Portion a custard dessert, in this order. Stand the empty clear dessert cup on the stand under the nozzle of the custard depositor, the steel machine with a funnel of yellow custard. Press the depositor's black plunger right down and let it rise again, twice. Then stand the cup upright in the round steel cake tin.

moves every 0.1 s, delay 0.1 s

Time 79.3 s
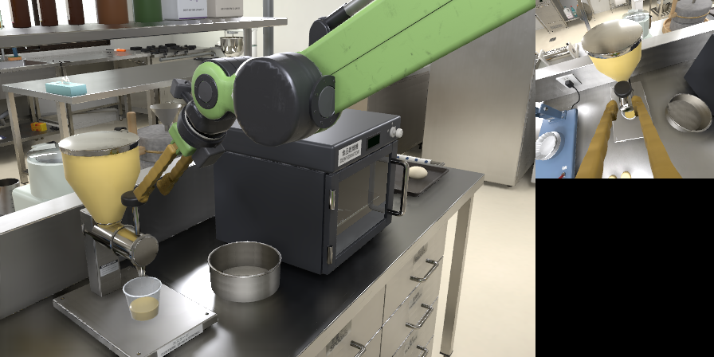C520 R452578444447571547566500575032e583470330

R503550499499500500540
R500552502499500499540
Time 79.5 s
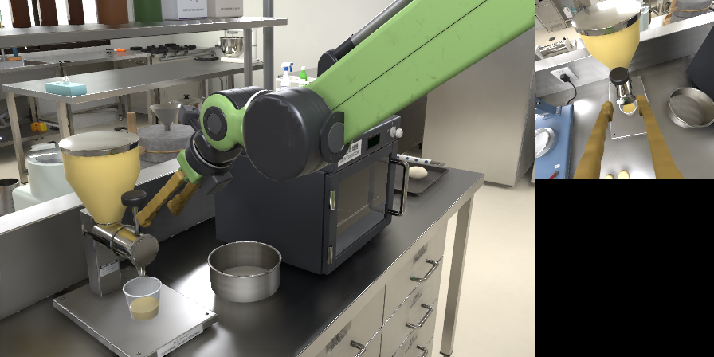C520 R453588443447570547566500575050e579469334

R498551504499500499537
R494545506
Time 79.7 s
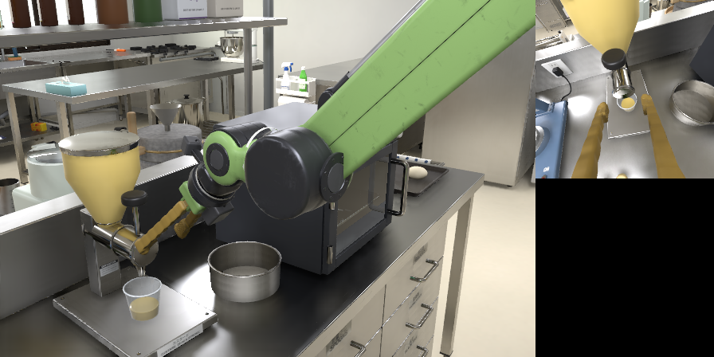C520 R453599444447570547566500575068e571469341

R491537510
R490526510
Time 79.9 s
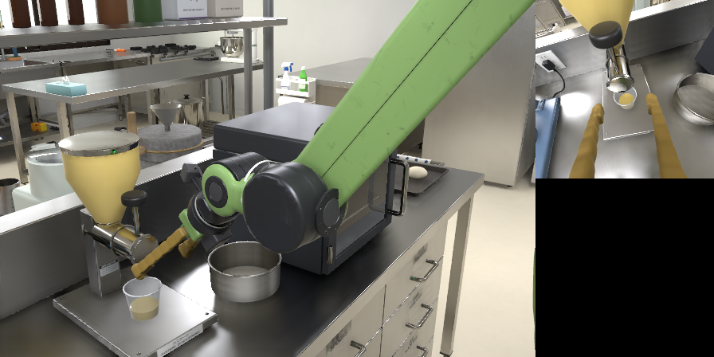C520 R452610445446570547566500575086e562470349

R493515508
R497506504
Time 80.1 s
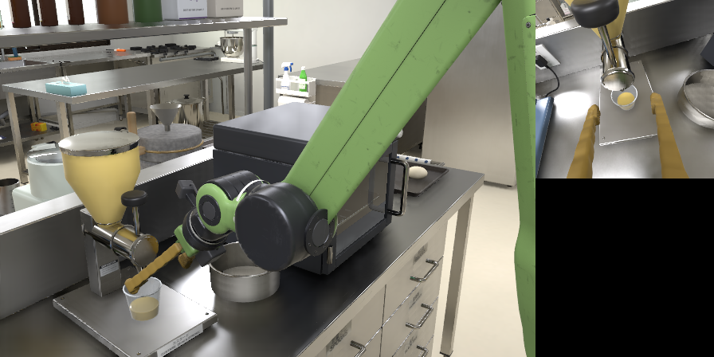C520 R449616447447570547566500575096e555472356

hold
hold
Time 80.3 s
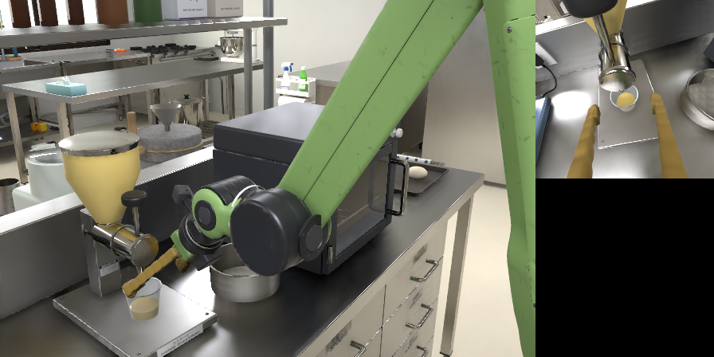C520 R448618448447570547566500575096e553473358

hold
R498504504500500500497
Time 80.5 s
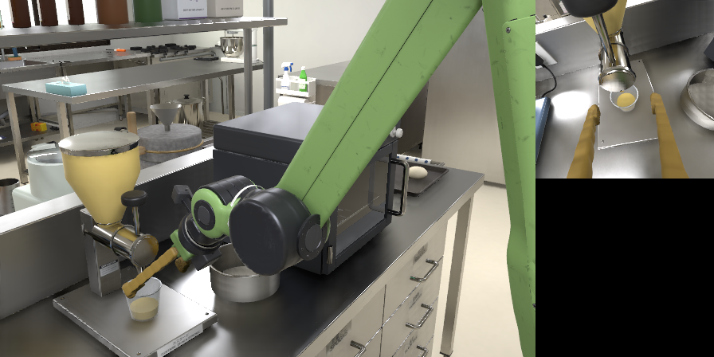C520 R448618448447571547566500575096e553473358

R494509507500500500491
R490514510
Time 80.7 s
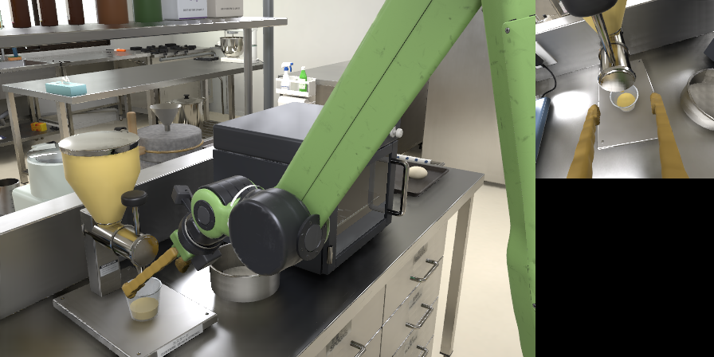C520 R447619448447571547566500575096e552473359

R488516512500500500489
R487517513
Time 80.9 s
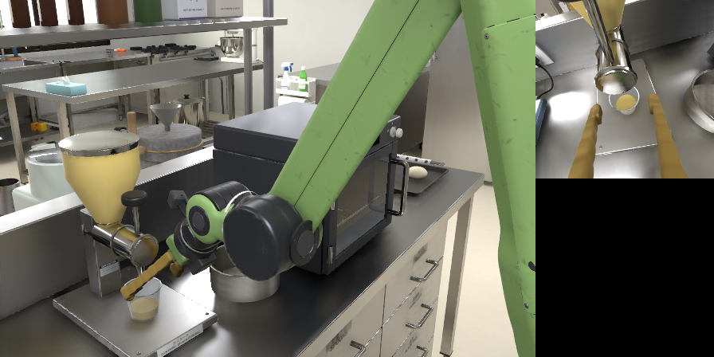C520 R445622450447571547566500575087e548475362

R488517512500500500495
R491513509
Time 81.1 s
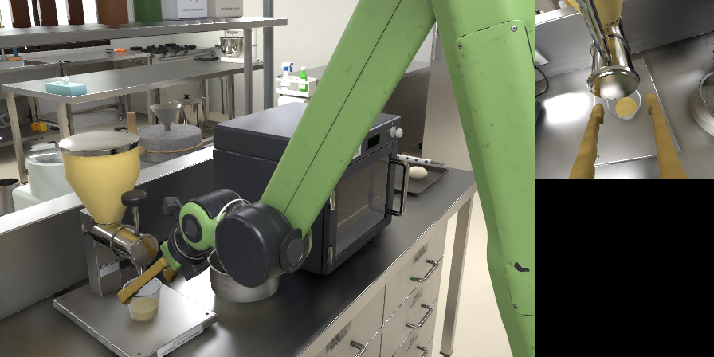C520 R442626453447571547566500575081e542477367

R494509507499500500485
R498504504
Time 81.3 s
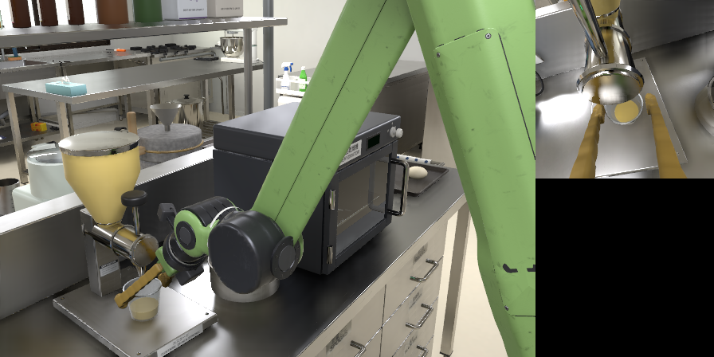C520 R439629455447570547566500575078e538479370

R500501502
R500500501
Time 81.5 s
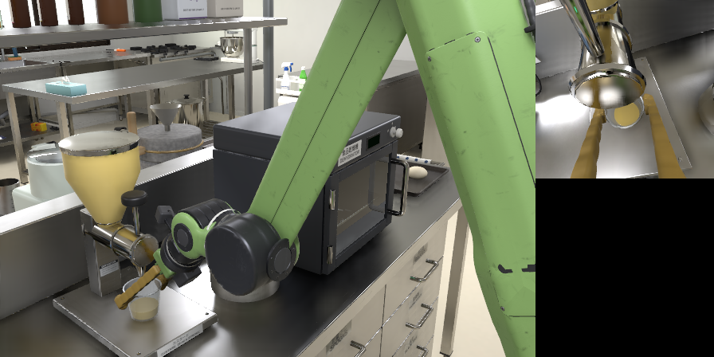C520 R439630456447571547566500575067e537480372

hold
hold
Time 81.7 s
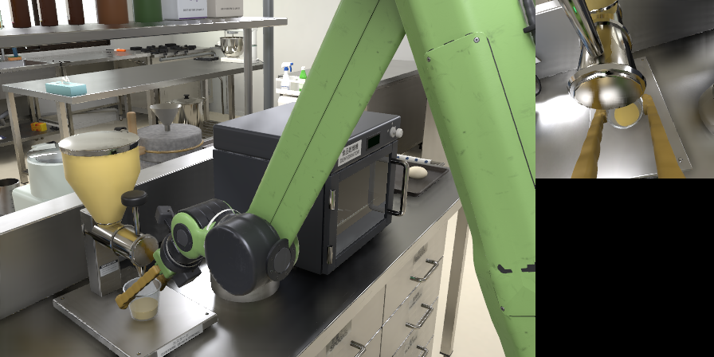C520 R439630456447571547566500575065e537480372

hold
R503496499
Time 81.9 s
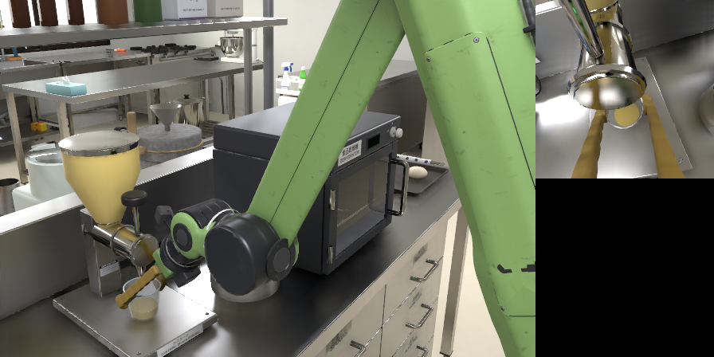C520 R438630456447571547566500575064e537480372

R506492496
R513492490
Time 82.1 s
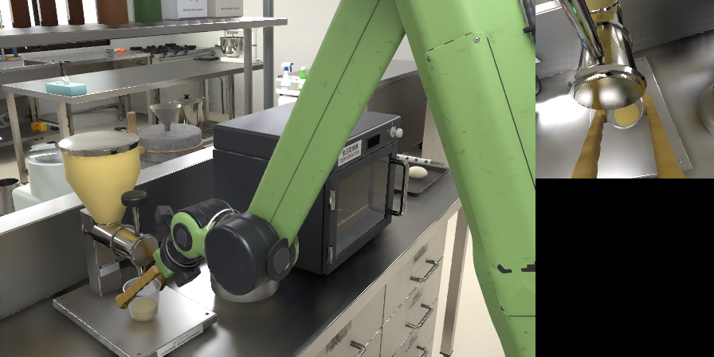C520 R439630456447571547566500575064e538480371

R521495484
R528496479
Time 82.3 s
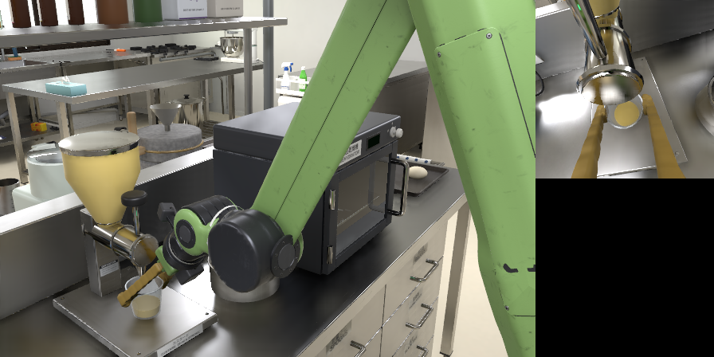C520 R441628454447571547566500575064e540479369

R531495478
R530492488
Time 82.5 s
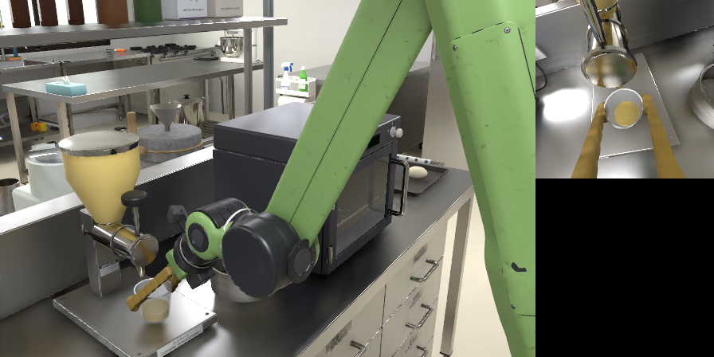C520 R447628449447571547566500575064e544477366

R528488502500501500500
R525483519500502500500
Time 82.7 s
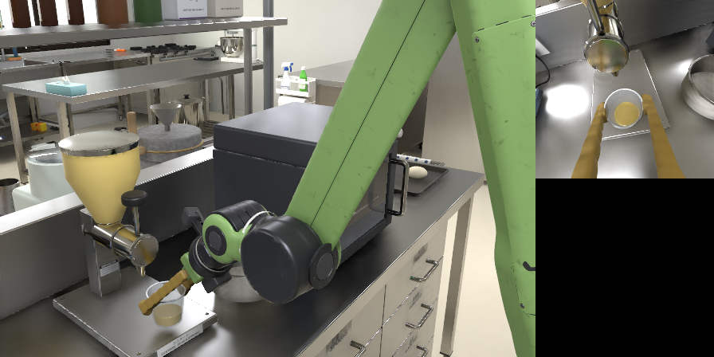C520 R453626446447571547566500575064e548475363

R523479531500502500500
R523481540500502500500
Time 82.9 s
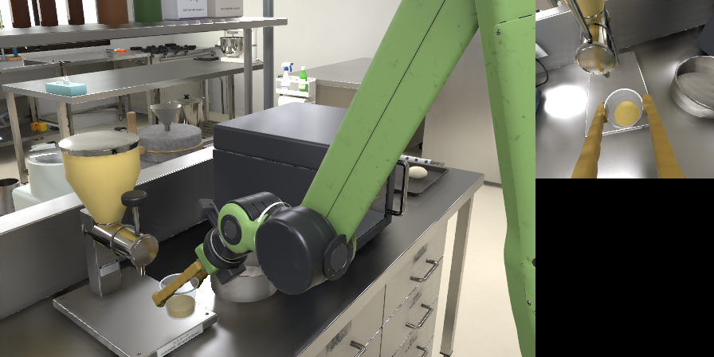C520 R458623449447571547567500574064e553473360

R524486543500503500500
R525493546501503500500
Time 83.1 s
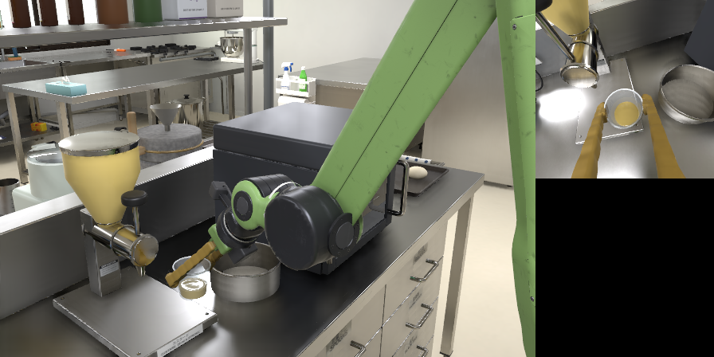C520 R463618458448571548568501573064e557473359

R525497546501503500500
R525499546501503499500
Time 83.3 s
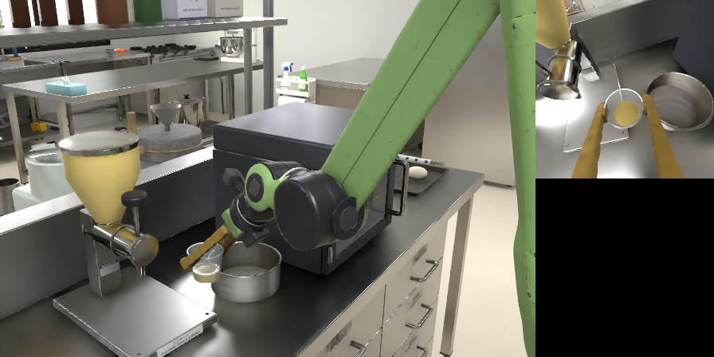C520 R468617467449571549569501572064e558473362

R525501544501503499500
R523502540500503500500
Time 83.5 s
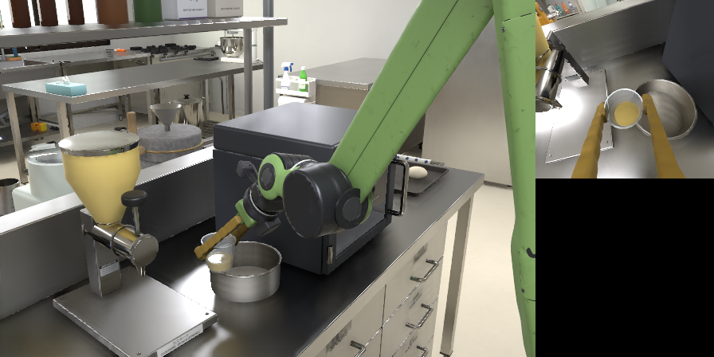C520 R474616477450571550571500571064e558474366

R520501535
R515500526501502500500
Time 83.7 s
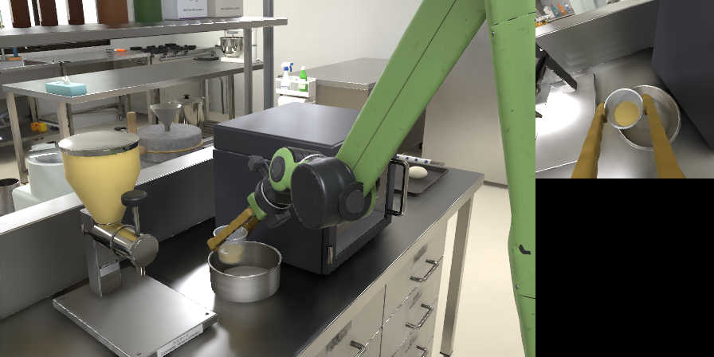C520 R479617486450571550572501570064e558475371

R510500517
R506500508
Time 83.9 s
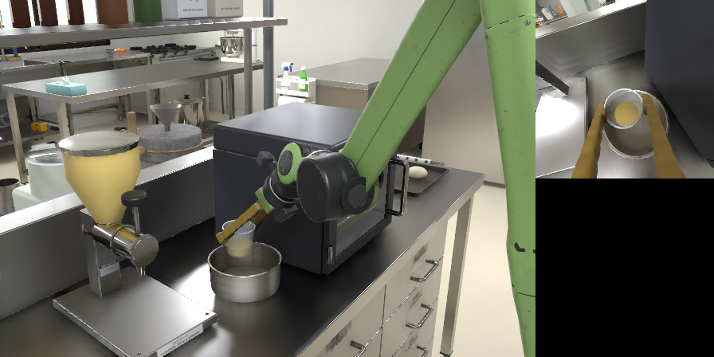C520 R482617492451570551572501569064e558476374

R503500503500501499500
hold
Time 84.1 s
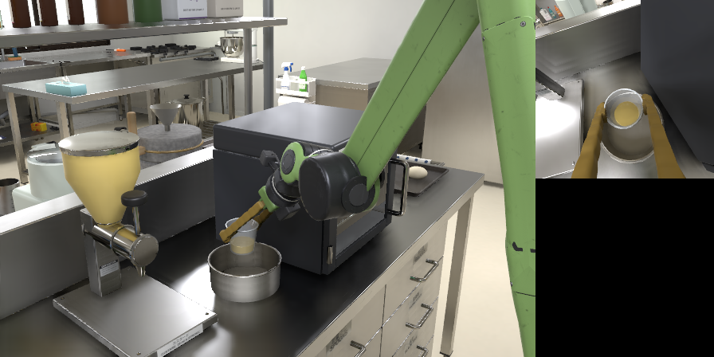C520 R483617494451570552573500569064e558476375

hold
hold
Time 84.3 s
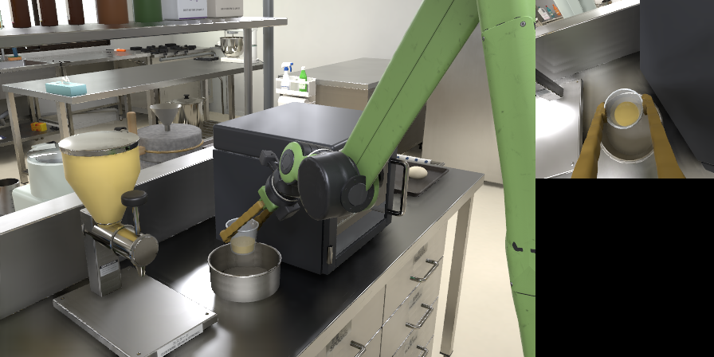C520 R483617495452571552573500568064e558476375

hold
R501499499
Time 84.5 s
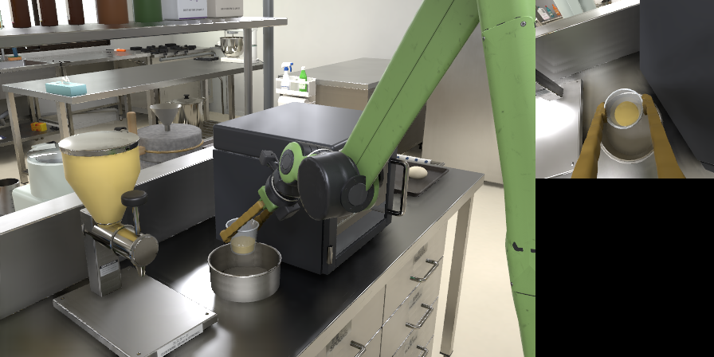C520 R483617495452571552573500568064e558476375

hold
hold
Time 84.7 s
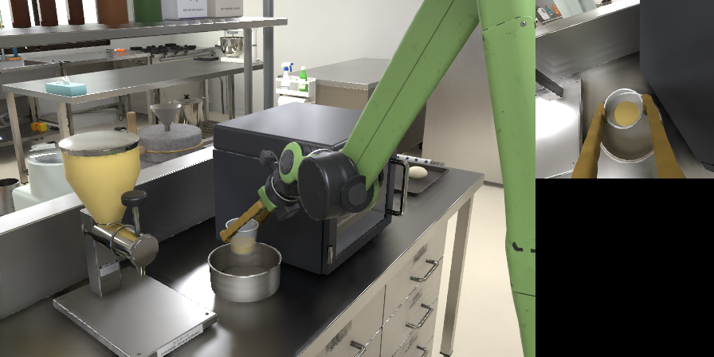C520 R483617494452571552573500568064e558476375

R501500500
hold
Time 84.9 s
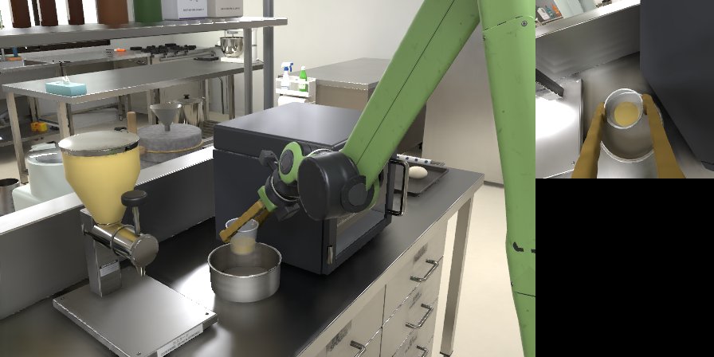C520 R483617494452571552573500568064e558476375

hold
R501506501
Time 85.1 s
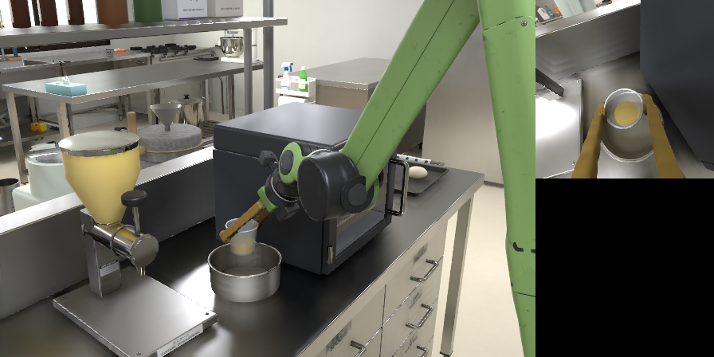C520 R483617494452571552573500568064e558476375

R501514500
R501521500
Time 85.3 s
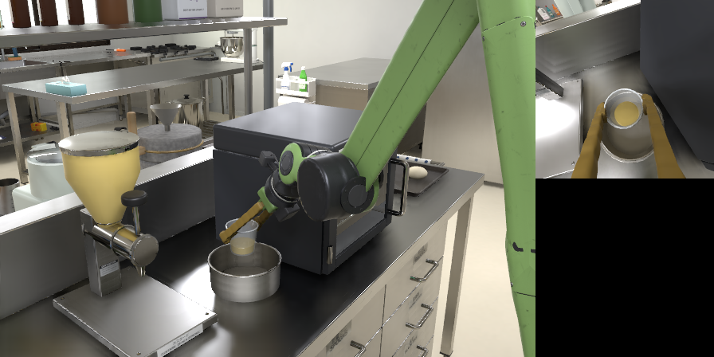C520 R483618494452571552573500568064e557477376

R501525500
R501526500
